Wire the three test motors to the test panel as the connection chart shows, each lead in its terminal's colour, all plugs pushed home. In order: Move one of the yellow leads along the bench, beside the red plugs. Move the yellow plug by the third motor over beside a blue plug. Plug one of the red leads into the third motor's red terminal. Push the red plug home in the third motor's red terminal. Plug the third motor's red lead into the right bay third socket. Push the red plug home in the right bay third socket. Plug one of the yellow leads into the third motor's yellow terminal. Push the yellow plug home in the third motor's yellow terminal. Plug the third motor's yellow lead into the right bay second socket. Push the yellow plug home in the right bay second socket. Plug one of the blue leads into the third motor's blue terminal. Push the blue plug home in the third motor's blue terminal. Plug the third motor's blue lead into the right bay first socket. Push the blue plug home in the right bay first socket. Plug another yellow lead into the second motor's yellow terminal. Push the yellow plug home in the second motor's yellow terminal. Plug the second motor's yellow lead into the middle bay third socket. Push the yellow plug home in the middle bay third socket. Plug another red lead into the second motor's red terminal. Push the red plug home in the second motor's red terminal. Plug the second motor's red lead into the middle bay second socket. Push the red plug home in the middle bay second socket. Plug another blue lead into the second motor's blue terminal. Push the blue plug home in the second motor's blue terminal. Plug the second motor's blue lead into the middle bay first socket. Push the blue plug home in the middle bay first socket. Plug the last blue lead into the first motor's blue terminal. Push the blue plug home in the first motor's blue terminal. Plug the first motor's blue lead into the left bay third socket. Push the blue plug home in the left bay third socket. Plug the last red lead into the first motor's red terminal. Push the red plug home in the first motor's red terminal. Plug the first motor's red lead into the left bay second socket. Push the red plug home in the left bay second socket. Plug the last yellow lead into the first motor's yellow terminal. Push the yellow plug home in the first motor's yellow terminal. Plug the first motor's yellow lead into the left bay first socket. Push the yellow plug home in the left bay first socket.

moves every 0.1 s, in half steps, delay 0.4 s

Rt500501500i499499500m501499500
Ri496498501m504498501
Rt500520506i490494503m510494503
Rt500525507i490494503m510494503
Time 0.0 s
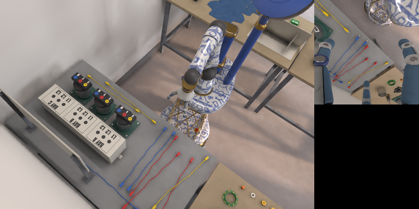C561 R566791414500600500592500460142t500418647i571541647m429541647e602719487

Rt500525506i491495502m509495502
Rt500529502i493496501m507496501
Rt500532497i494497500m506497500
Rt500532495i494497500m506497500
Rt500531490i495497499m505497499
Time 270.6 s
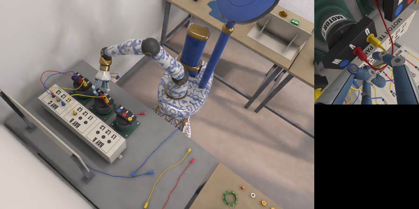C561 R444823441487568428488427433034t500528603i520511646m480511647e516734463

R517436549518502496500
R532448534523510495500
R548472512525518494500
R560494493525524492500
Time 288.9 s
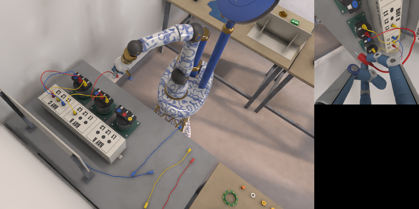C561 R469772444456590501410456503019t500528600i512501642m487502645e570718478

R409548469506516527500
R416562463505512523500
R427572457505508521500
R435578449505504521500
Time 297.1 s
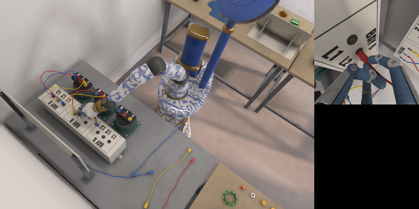C561 R418827404426568499432426499018t500528601i509507642m491506642e523738435

R498500498
R494492499
R496486501
R498488500t500500501
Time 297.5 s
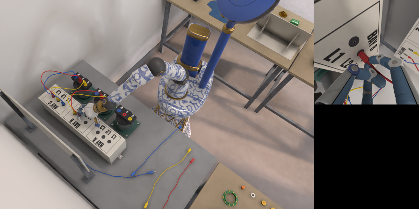C561 R418828404426567499433426499019t500528601i510509642m491508642e523738435

Rt500501502i486497492m514497492
Ri486499492
Rt500501502
hold
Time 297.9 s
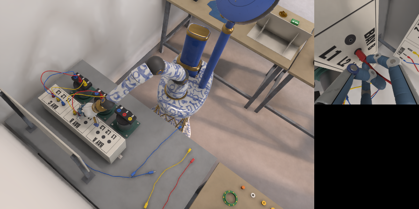C561 R417826404427568499432427499014t500527599i509502641m492502641e523738436

Rt500499499i485500493
hold
hold
Rt500500499i495501498m504500498
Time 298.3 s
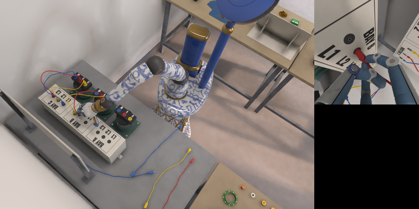C561 R417826404427568499432427499015t500528602i509501641m492501641e522737437

Ri507504499m493504499
hold
Rt500500501i507504499m493504499
Rt500500502i509506501m491506502
Rt500501502i507507504m492506504
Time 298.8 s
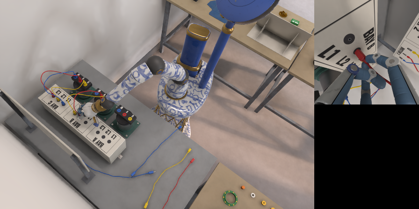C561 R417826404427568499432427499014t500528600i509501642m491501642e522737437

Ri503505504m496505504
Rt500500498i500502503m500502503
Ri499501503m501501503
hold
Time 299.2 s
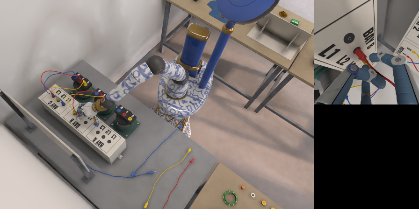C561 R417825404427568499432427499028t500528601i518507641m483507641e523737437

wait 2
R521484501t500500501
R541466501500500498500
R555444500500498492500t500500502
R558434495500496484500t500500502
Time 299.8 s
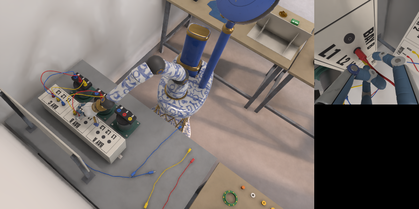C561 R417825404427568499432427499033t500528600i520511646m480511646e523737437

R562442482501486479500
R566458465503476479500
R561474453504468481500
R558484446502464483500
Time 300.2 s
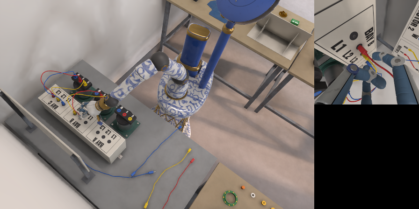C561 R425819404428570499430428499033t500528601i520511647m480511647e528732441

R554492447503464485500
R554494447505462485500
R552494447505462485500
R550494448505462487500
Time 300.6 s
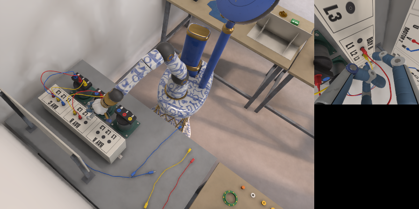C561 R440810396441580488422440484033t500528602i520511647m480511647e534726451

R546496451507462486500
R543498454507462486500
R537500457508464488500
R536502459510464488500
